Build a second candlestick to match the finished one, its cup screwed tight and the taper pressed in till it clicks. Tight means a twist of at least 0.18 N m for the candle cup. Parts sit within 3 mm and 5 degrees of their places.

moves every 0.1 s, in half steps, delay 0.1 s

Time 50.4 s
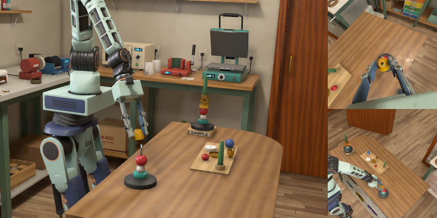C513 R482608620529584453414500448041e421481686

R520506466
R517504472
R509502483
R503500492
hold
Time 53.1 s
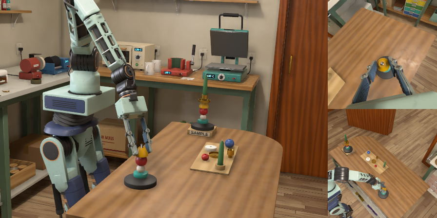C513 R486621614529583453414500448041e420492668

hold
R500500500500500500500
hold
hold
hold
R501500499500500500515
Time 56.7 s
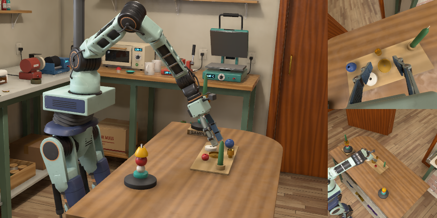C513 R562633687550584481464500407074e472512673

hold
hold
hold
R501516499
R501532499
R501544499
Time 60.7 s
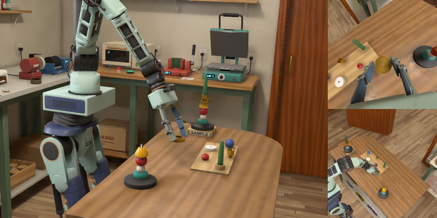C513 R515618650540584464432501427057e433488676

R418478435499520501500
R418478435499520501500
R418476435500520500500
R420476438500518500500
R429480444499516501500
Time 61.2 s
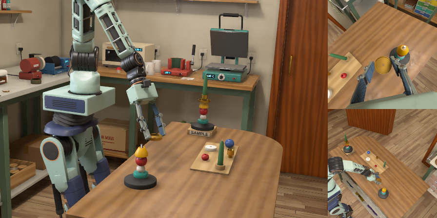C513 R492612633532584457419501441057e423481685

R444486457499514501500
R461490468499510501500
R476492481500506500500
R489496491500504500500
hold
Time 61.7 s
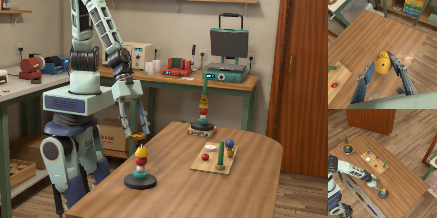C513 R480608624528584454414501449057e421479689

hold
hold
hold
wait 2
R506502489
R512502478
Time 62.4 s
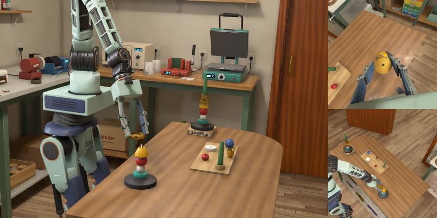C513 R481608623528584453414500449057e421480688

R519504465
R525504459
R520504466
R513500479
hold
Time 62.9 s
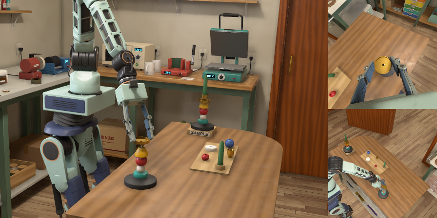C513 R486610614528584454414500449057e425483682

R500498497
hold
hold
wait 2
R501500501
R501504501
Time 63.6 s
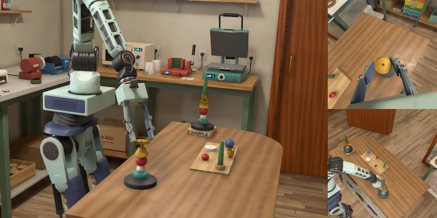C513 R486610614528584453414500449057e425483682

R500508500
R500510500
R500510500
R500510500
hold
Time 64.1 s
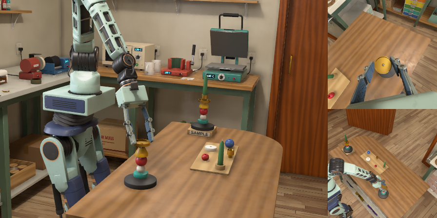C513 R486612614528584454414500449057e424485679

hold
hold
R500504500
R500508500
R500510500
R500508500
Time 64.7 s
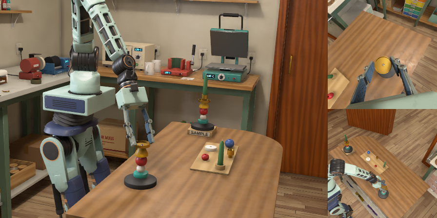C513 R486613614528584453414500449057e424486678

hold
hold
R500500500
hold
R500500500500500500515
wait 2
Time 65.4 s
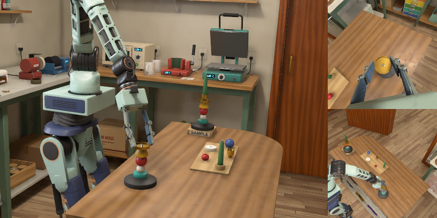C513 R486614614528584454414500449059e423486677

hold
R499498501
R493492510
R488482522501500501473
R489472544501502501500
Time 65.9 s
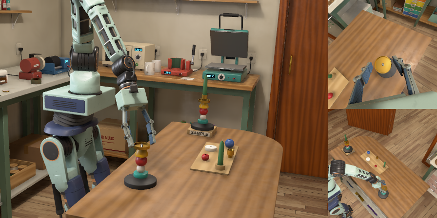C513 R485613615528584454414500449072e423484681

R498468561503508500500e506468561
R531484567509522497500e523484536
R567508560514532497500e543506495
R588524559518536499500
R590526561518538499500
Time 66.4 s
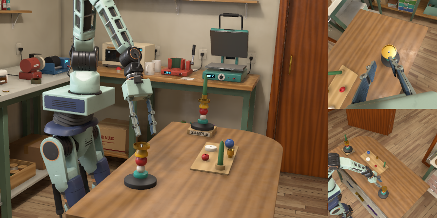C513 R493610631521587455406505465045e432482686

R584522558517536497500
R587522558517536497500
R588522557517536497500
R588522557516536496500
R587520555516534496500e567550474
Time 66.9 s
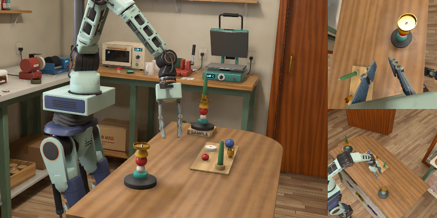C513 R517616646508593465400509501045e450493677

R587520555516534496500
R585522554516536496500
R588522557516536496500
R588522557516536496500
R587522555516536496500
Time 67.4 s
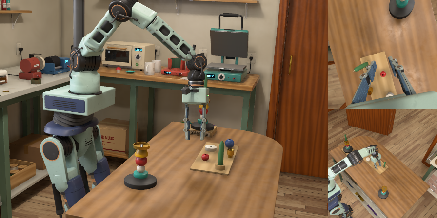C513 R541621661501597478407509536045e470507675

R585522556516534496500
R587522558516536496500e563566514
R585520554514534497500e561568519
R584520552513534496500e556568524
R574518548513530496500e548560526
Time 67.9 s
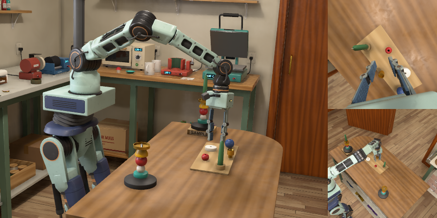C513 R565627676498600493424503565045e488526680

R559516538510524496500
R541510525507516496500
R525506515504510496500
R511502506
hold
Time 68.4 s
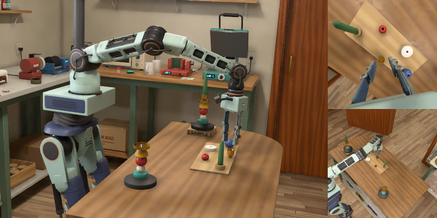C513 R577630684500600500437499578045e494535685

R500500500500500500500
hold
hold
R503514497
R506528497
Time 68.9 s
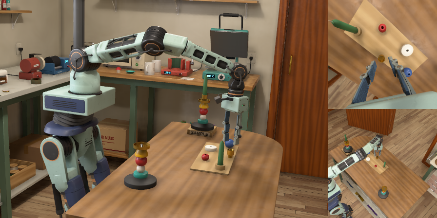C513 R577630684500600500437500578045e494535685

R506544497
R504548499
R501540499
R501526499499500499500
hold
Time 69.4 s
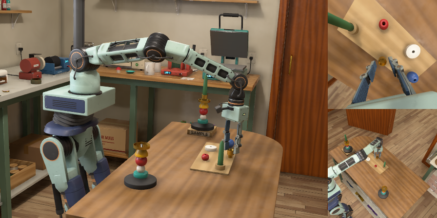C513 R578640684499600501437499578045e497541686

hold
R500500500
R500500500500500500460
R500500500500500500460
R500500500500500500460
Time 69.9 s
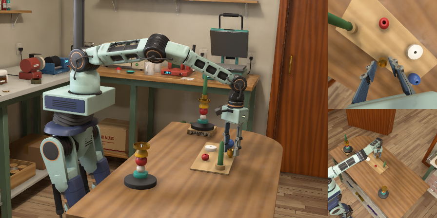C513 R578642684500600500437500578038e497542686

R500500500500500500468
hold
hold
hold
hold
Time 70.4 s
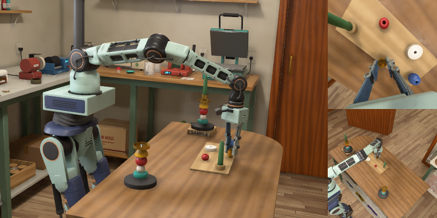C513 R578642684500600500437500578028e497542686

R500484500
R499466499
R492442494
R480428488500494500500
R457432470501480501500
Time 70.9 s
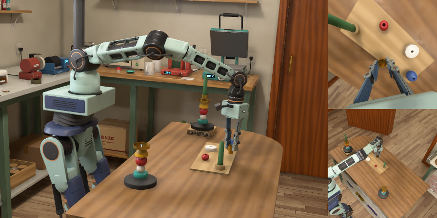C513 R577633683500600500437500577028e493533684

R431448455501466501500e437440447
R419460445503458500500
R413464442501458501500
R413466445501458501500
R412466443501458501500
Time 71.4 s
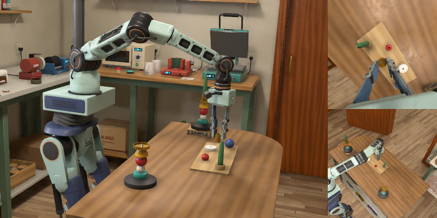C513 R557620670501600500415501552028e474517670

R412468441501458501500
R412470441501458501500e417470463
R410472442500458503500e416474468
R409474441500458503500e416476473
R412476441501460501500e417480477
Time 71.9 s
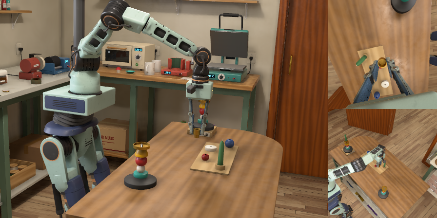C513 R533612655500600500401501515028e451508661

R410480439500458500500e414482480
R410482442500460500500
R409484441501460501500
R410488442501458501500
R409490441500458500500
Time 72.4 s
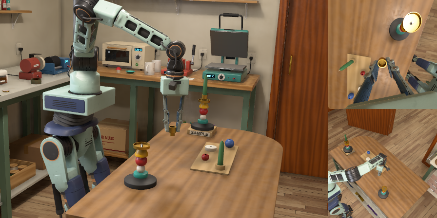C513 R508607638500600500403500476028e428504657

R409492441500460500500
R410492442500460500500e425510492
R423494449500464500500e435514493
R437496458499472501500e451510498
R457498472499480501500
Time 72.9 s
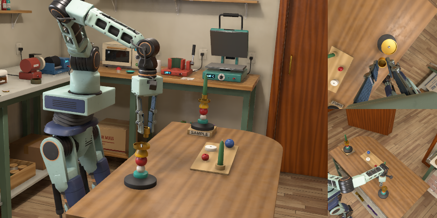C513 R486605624501600500417501444028e409506656

R473498484500488500500
R489500491
R497500497499498501500
hold
hold
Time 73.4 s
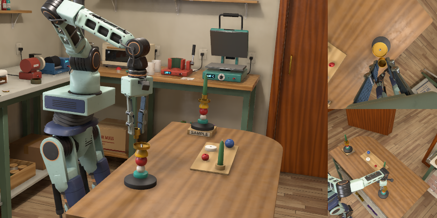C513 R481605620500600500422500437028e406507656

hold
hold
hold
R506502492
R512504483
R520508475
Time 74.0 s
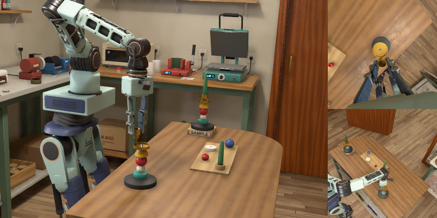C513 R481605619500600499422500437028e408508655

R525508471
R520506475500500500500
R510504485
R503502494
R501500499
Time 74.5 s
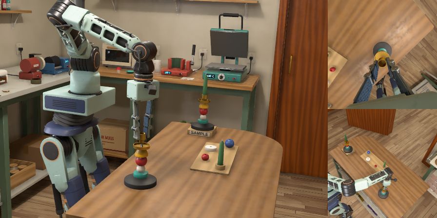C513 R486607613500600500422500437028e412512652

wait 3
R500500500
R500504500
R500508500
R500508500
R500510500
